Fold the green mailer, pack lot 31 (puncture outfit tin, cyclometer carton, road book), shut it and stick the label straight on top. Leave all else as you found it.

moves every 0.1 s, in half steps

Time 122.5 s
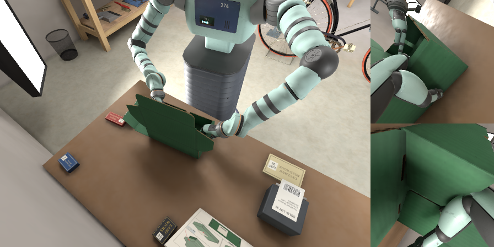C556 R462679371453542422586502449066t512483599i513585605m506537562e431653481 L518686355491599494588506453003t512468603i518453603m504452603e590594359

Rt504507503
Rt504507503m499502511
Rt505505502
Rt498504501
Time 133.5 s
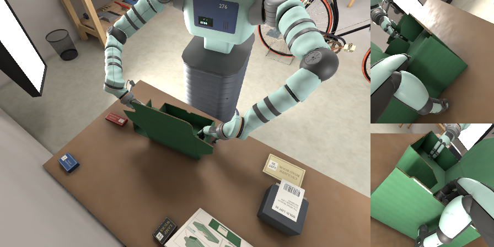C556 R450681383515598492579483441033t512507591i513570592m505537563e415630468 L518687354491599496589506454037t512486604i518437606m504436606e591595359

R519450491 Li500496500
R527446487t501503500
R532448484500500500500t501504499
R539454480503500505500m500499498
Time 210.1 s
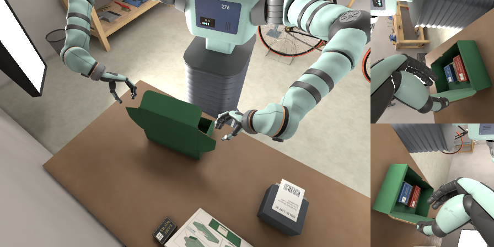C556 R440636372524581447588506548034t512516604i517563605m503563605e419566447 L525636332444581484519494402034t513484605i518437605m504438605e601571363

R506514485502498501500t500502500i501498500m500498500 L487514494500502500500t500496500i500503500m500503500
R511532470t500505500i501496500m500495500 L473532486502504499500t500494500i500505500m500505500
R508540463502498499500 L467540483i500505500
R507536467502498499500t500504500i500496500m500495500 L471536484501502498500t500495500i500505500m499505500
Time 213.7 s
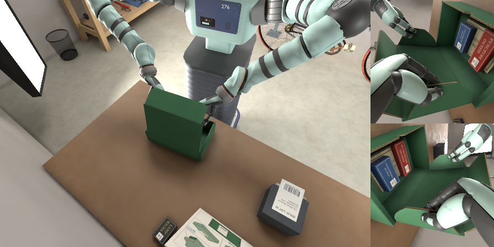C556 R464649373465572440585498447000t513531603i517540605m504543604e416572450 L511648350477572434595502468000t514467604i518457605m505458603e595563365

R511522528468494516500 L515526527469506514500
R513526527467498516500 L513530527467504516500
R514530525467500516500 L512532524467502516500
R512530522467500516500 L510534524467500516500
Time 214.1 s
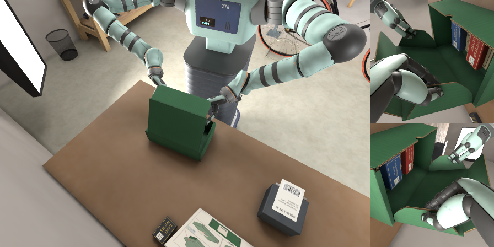C556 R466655378458550424586495449000t513531603i518540605m504543603e411590454 L514654355468550420594505466000t513467603i517457605m503458603e599579361

R511532520466498517500e501578504 L509536521465500515500
R510534517466498517500e508576502 L507536519465502515500
R508536515467500516500e512576503 L506538516467502516500
R508538515468500516500e514574502 L506540514467500516500
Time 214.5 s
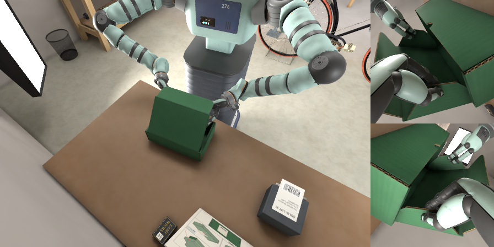C556 R468662381454524415587492451000t513531603i518540605m504543603e413607456 L515661358464525410593507464000t513467603i517457605m503458603e599597360

R507538512468500516500e518572503 L505542512465500515500
R506536510471500515500e520566503 L504538509467500514500
R505520505481500509500e515538500 L502522507481500509500
R503506503 L501508504493500502500t503473486m501504498
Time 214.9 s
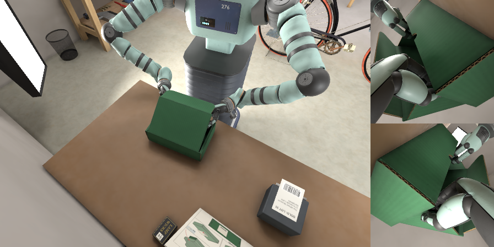C556 R468667383453505412588491452000t513531603i518540605m504543603e416620456 L516667360463505407593509463000t513467603i517457605m503458603e597613363

Rt503528486m500498499
hold
Lt501479490i499515492m500504498
Lt500493498i500505498m500501500
Lt500501500i500499500m500499500
Lt500501500m500499500
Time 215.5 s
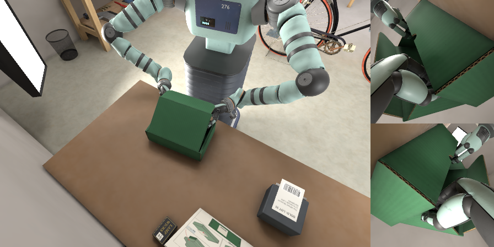C556 R468667383453505412588491452000t512532603i518540605m504544604e416620456 L516667360463505407593509463000t513468604i518456605m504457604e597613363

Lt500501500i500498500m500498500
Lt500501500i500498500m500497500
Lt500505499i500493500m500493500
Lt500512500i500487501m499487501
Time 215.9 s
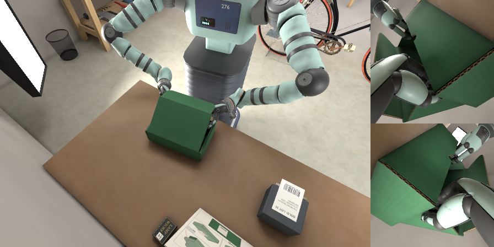C556 R468667383453505412588491452000t512532603i518540605m504544604e416620456 L516667360463505407593508463006t513472604i517453605m504453604e597613363

Lt500519499i500482500m499486501
Lt501524499i500480500m499484501
Lt501527498i500481500m500481501
Ri497478487m500498500 Lt500516499m500484500
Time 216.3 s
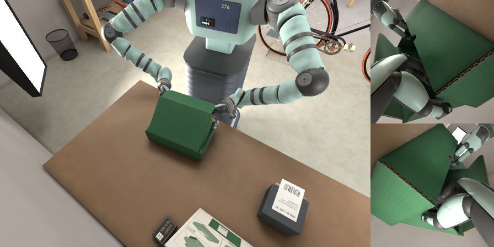C556 R468667383453505412588491452000t512532603i518540605m504544604e416620456 L516667360463505407593508463051t513497604i517431605m503435605e597613363

Lt499502500m500490500
Lt499494501
hold
hold
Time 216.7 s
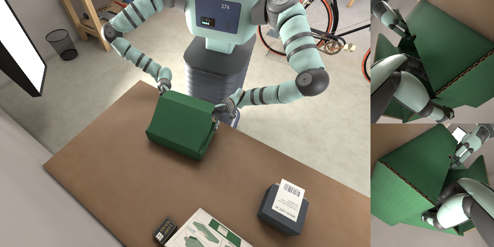C556 R468667383453505412588491452000t512532603i518540605m504544605e416620456 L516667360463505407593508463061t512499604i517425606m503425605e597613363

L503496505
L514496525
L524494546e511512505
L529492554e510514507
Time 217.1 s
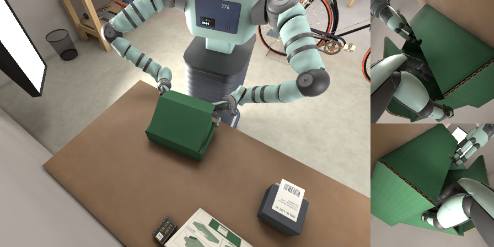C556 R468667383453505412588491452000t512532603i518540605m504544605e416620456 L519667365463505407593508463060t512498604i517425606m503425605e599614364

L532492548e519512507
L556486516e543486504
L581478479502500501500e566450500
Ri497477486 L569466461521496498500e565420499
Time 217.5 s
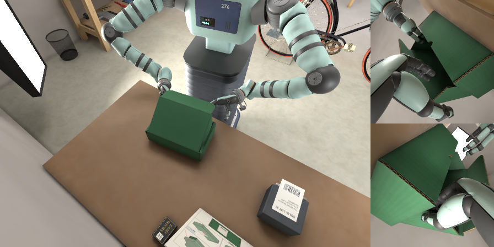C556 R468667383453505412588491452000t512532603i518540605m504544605e416620456 L531664369463506407593508463060t512498604i517425606m503425605e608611365

L543456458541492495500e563404505
L515454463552490492500e555406511
R499498502 L497456468558490491500e532404511
L490456468560488492500
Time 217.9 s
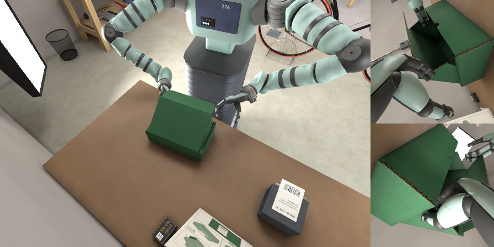C556 R469667383453505412588491452000t512532603i518540605m504544605e416620456 L536656360470543415595515474060t512498604i517425606m503425605e619589366

L488454468558488491500
L488456468560488492500
L490458468560488492500e497416520
L488458468560490492500e481416517
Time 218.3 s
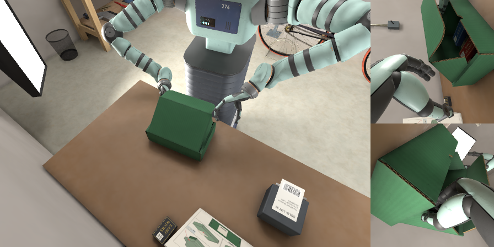C556 R469667383453505412588491452000t512532603i518540605m504544605e416620456 L534649353481578441598517491060t512498604i517425606m503425605e621570371

L486460469560488494500e463420513
L471462486555478497500
L453468505547466496500
L436482530534454499500
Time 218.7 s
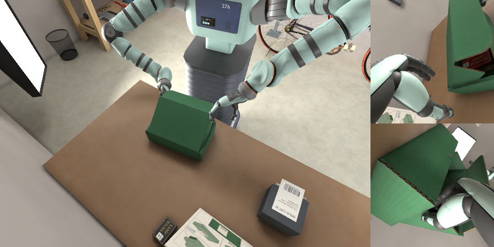C556 R469667383453505412588491452000t512532603i518540605m504544605e416620456 L528642351490597476598514514060t512498604i517425606m503425605e608553372

L421492551521444500500
L419496560517440499500e379482493
L418496562516440500500e367480507
L418496562516440500500e363480522
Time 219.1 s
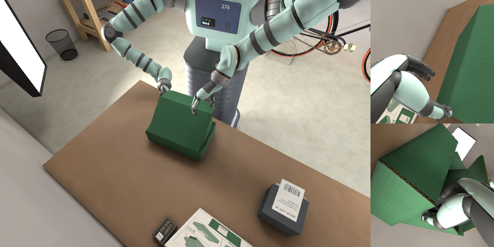C556 R469667383453505412588491452000t512532603i518540605m504544605e416620456 L510641363499599488582508557060t512498604i517425606m503425605e583548372

L419496560515440500500e363482538
L419496560515442500500e368484555
L426498556514446502500
L457516536510466501500
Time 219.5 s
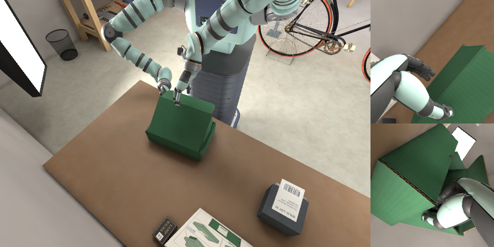C556 R468667383453505412588491452000t512532603i518541605m504544605e416620456 L492641376501600500549500587060t512498604i517425606m503425605e554545383

L488534513504488501500
L504542501
Rt503526487m500498499 L506540500
L504522501
